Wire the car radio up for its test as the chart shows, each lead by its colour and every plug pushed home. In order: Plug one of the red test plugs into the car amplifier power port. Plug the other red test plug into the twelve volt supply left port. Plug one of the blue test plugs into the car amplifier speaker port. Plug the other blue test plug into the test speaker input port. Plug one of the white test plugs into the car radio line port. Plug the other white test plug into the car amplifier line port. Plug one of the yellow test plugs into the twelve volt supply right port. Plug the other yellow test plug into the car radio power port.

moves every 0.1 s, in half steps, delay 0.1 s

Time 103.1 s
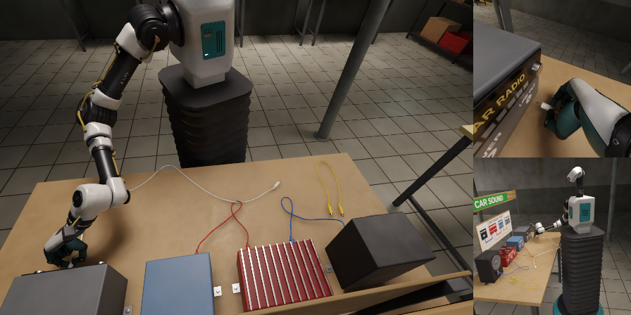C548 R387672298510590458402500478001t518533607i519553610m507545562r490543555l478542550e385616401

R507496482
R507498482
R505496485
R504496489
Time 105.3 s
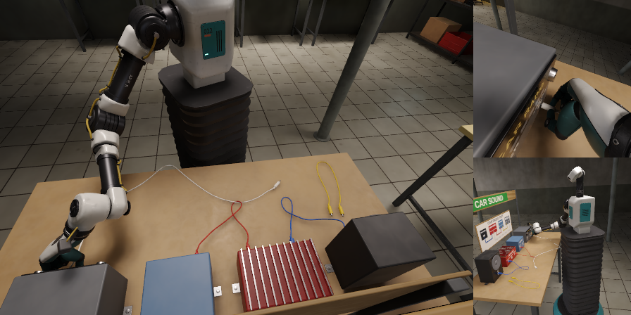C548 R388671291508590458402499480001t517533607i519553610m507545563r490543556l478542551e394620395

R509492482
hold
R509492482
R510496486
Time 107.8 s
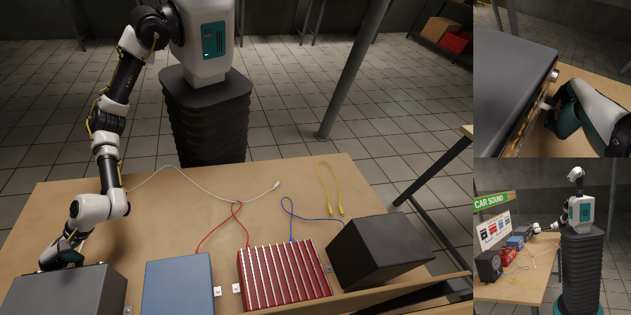C548 R389671290508590457402499480003t518532608i518554611m507545562r490543555l478542550e394619395

R499476508t499485499i498520497m500499505r500498504l501498503
R500462512502498500500t498488500l501497504
R501456516508492499500t499494500i499513498m500499506r500498507l501498505
R504458520518482499500t500501499m500500506r500499504
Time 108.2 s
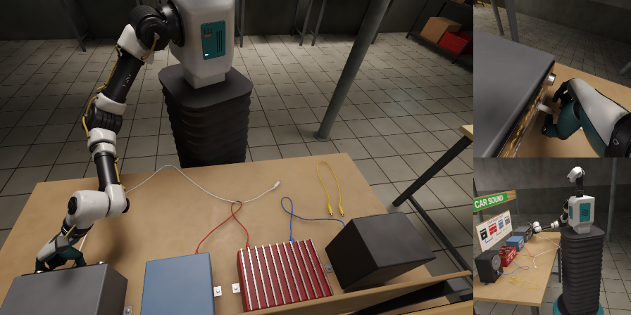C548 R389667291509590458402500479023t517520607i517570609m507544565r490542558l478540552e390617396

R511470524530466497500t500502499m500500506l501500505
R519480527537454493500m500500505r500500502
R526486532539446493500r500500502l500500504
R529490535537440491500m500500502r500500502l500500502
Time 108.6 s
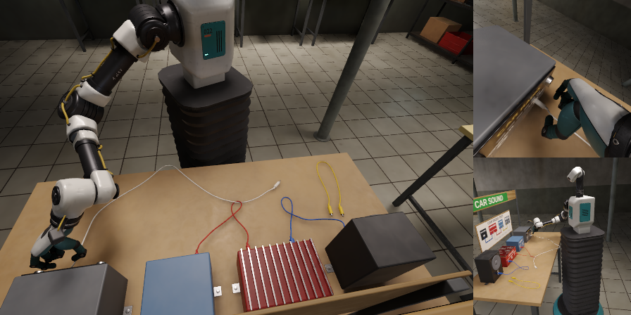C548 R391662297518596478409507460024t517520606i517574608m507544572r490541562l479539558e378605395

R531496537535438490500r500500502
R533500537530436488500r500500502
R535502536526436485500
R535502536521438484500
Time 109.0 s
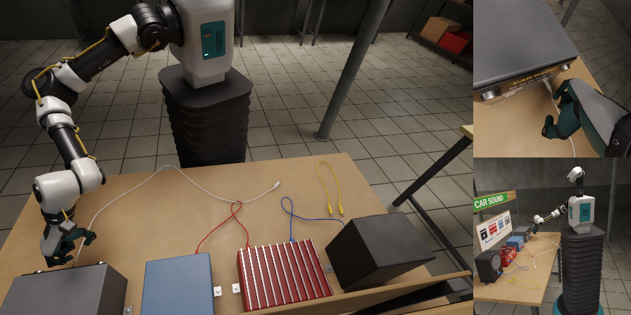C548 R397662305526596512435527429023t517521606i517574608m507544574r490541565l479539560e369585390

R535502534515438483500
R535504534511440484500
R533506535507444482500
R533506537505444481500
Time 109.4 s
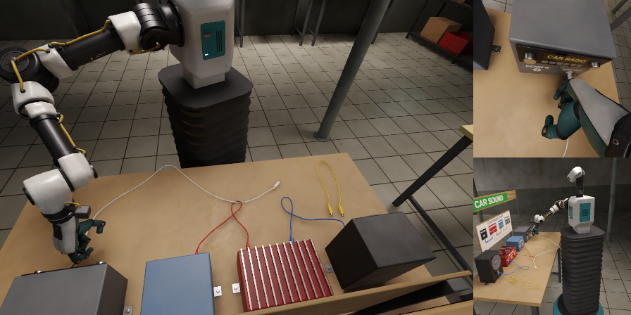C548 R404663313526590535475541413023t517521606i517574608m507544574r490541566l479539560e368572386

R531506537500444480500
R535506534498446480500
R535508536494446479500
R537510538491446475500
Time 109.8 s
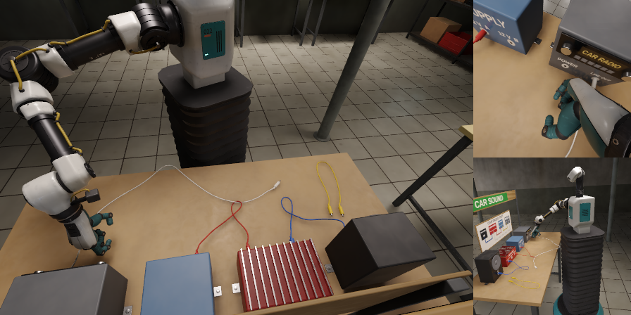C548 R411665321522586546516543411023t517521606i517574608m507544574r490541566l479539560e368573386

R534512539487446474500
R537512538483446473500
R537512538478446471500
R537514538474448470500
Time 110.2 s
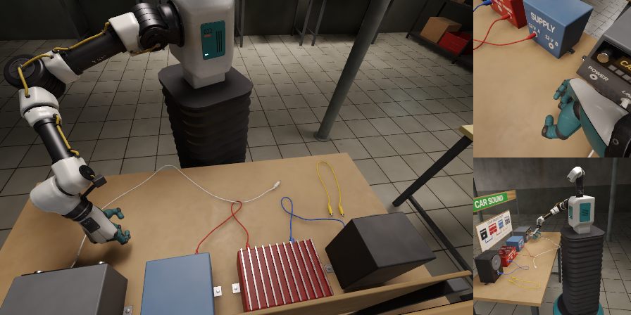C548 R418668328520586547556529422023t517521606i517574608m507544574r490541566l479539560e368578388

R530512529474456470500
R520508519477466476500
R510504510485480486500
hold
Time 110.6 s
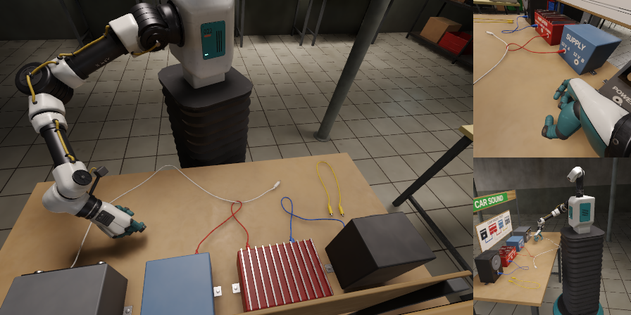C548 R424671334524589538581504441023t517521606i517574608m507544574r490541566l479539560e368585391

hold
hold
B500503502
B502510507
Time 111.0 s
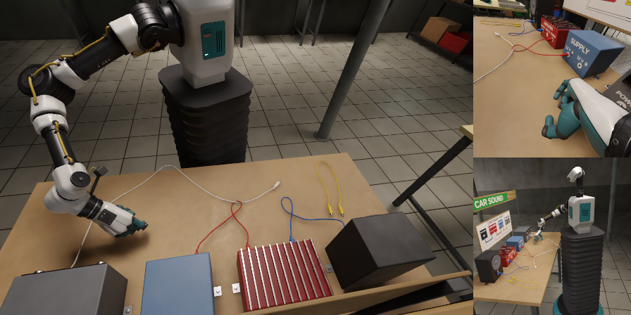C548 R424672334525590537583500444023t517521606i517574608m507544574r490541566l479539560e368585391

B503521514
B504532521
B506542528
B507550533
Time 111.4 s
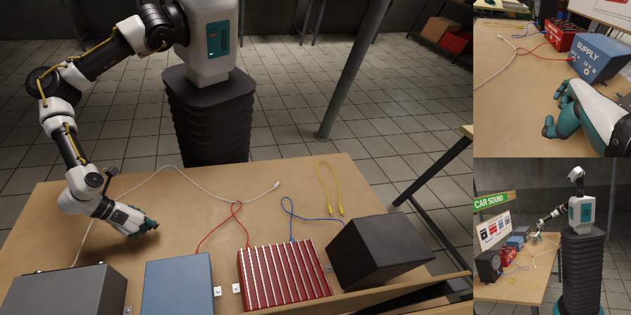C548 R436672336524589538585500447023t517521606i517574608m507544574r490541566l479539560e378585391

B507558538
B507563542
B508566544
B508567545
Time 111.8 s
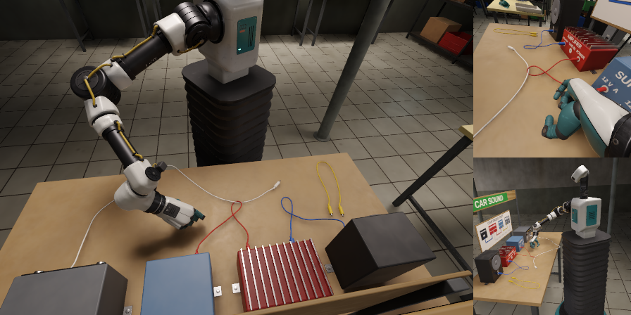C548 R472672344519590540590500457023t517521606i517574608m507544574r490541566l479539560e408585392

B508566545
B507564543
B507558539
B506552535
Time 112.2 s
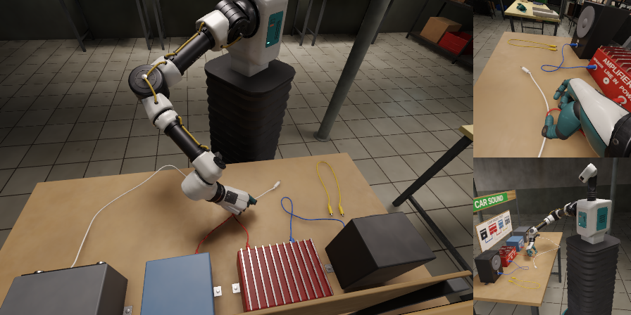C548 R512671358513590542595501469023t517521606i517574608m507544574r490541566l479539560e442585397

B505543529
B505534523
B504523515
B502512508
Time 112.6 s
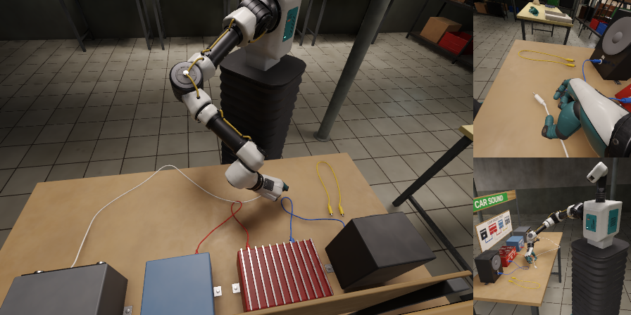C548 R538671371509590543598500478023t517521606i517574608m507544574r490541566l479539560e465586404

hold
hold
hold
hold
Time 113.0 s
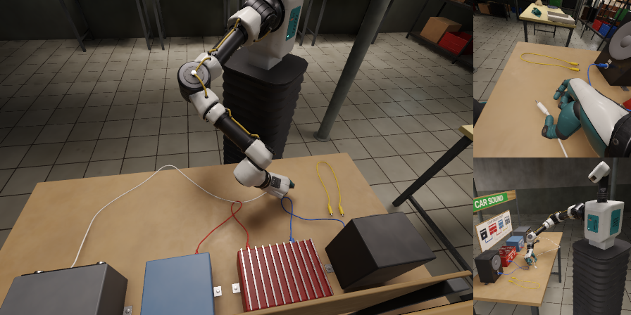C548 R542672373509590543598500479023t517521606i517574608m507544574r490541566l479539560e469586405

hold
hold
hold
hold
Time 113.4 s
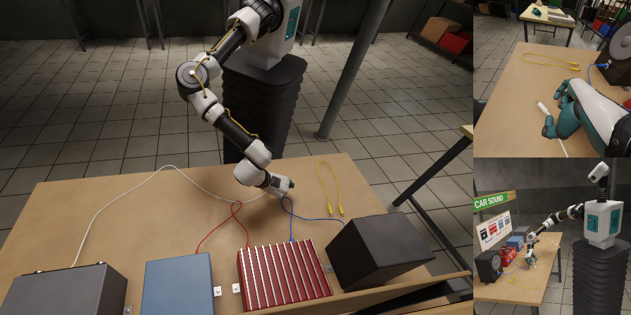C548 R542671373509590543598500479023t517521606i517574608m507544574r490541566l479539560e469585405

R502506509500512500500
R506512520500524500500
R507508524500530500500
R508498522500528498500
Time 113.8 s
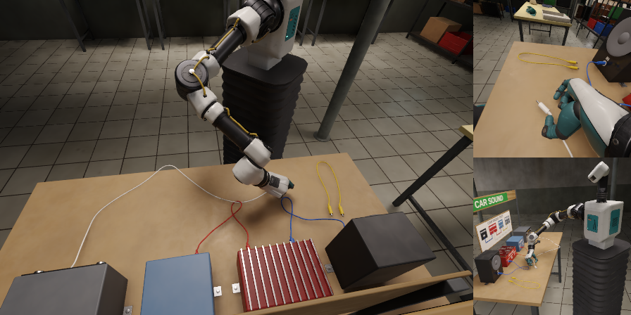C548 R543673375512590543596500472023t517521606i517574608m507544574r490541566l479539560e468583405

R507494516500518500500
hold
hold
hold
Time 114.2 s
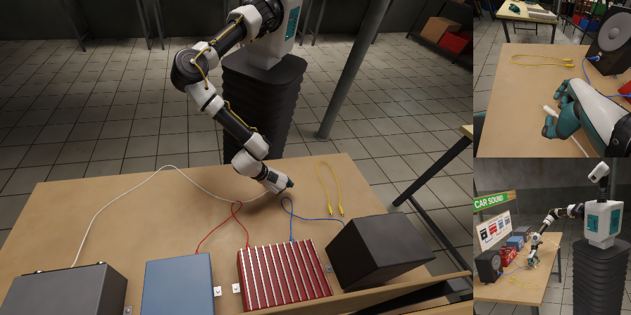C548 R544673378518590541591500459023t517521606i517574608m507544574r490541566l479539560e467575402

hold
R502510502t500505500i500495500
R502524502
R504530503i501495500
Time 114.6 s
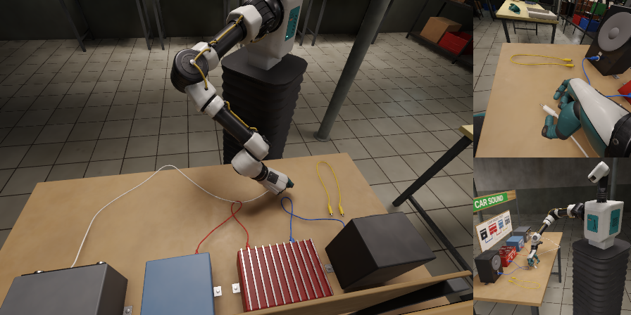C548 R544674377518590541591500459022t517521606i517573608m507544574r490541566l479539560e467577403

R504528501t501502500i501495500
R502520500i501495500
R502510502t500497500i500495500
R502502500t499496500i500495500
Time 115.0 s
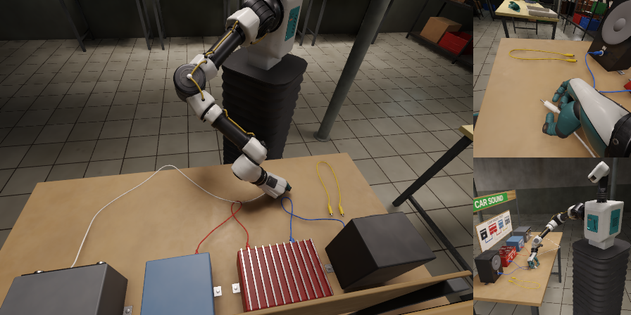C548 R544680378518589541591500459014t517526606i518566608m507544574r490541566l479539560e465590410

R502502502i500495500
Ri500495500
Ri500495500
Ri500495500
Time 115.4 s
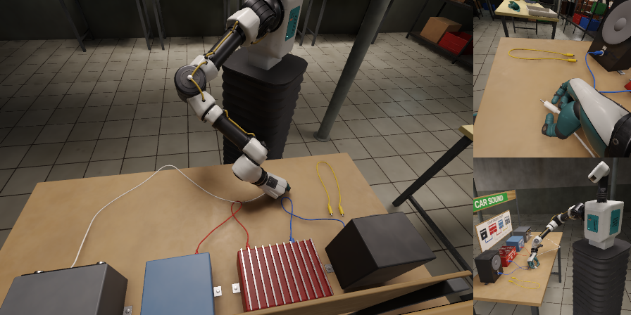C548 R544680377518590541591500459014t517524606i518560608m507544574r490541566l479539560e466590410

Ri500495501
Ri500496501
Ri500495500
Rt499501500i500499499
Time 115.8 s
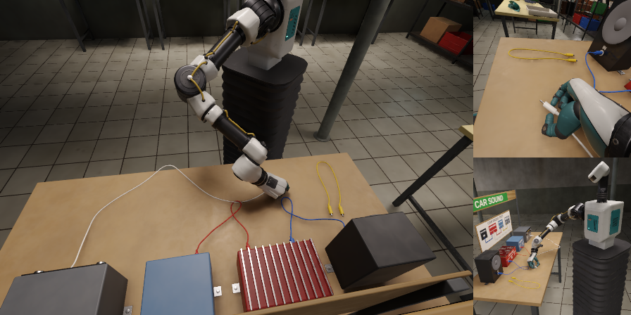C548 R544680377518590541591500459011t517523606i519555608m507544574r490541566l479539560e466590410

Rt500505499i501496497m500500498r500500498l500500498
Rt500509498i501493495m500500497r500500497l501500497
Rt500509498
R502500500500500498500t500507499i502492497m500500497r500500497l501501497
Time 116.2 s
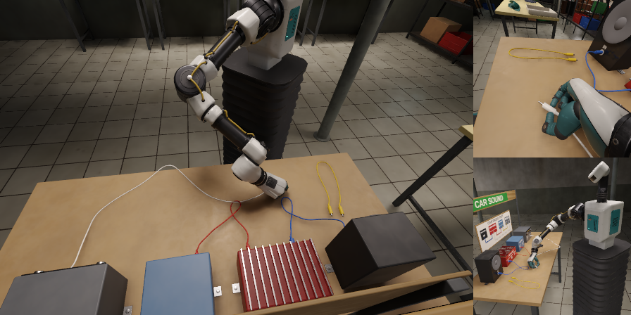C548 R544680378518590541591500459005t518528605i519551606m507544573r490541564l479539558e465590410

Ri502491496m500500497r500500497
R504500501m500500497l500500498
Rm500500497r500500497l500500498
Rt499504497m500500497l500500498
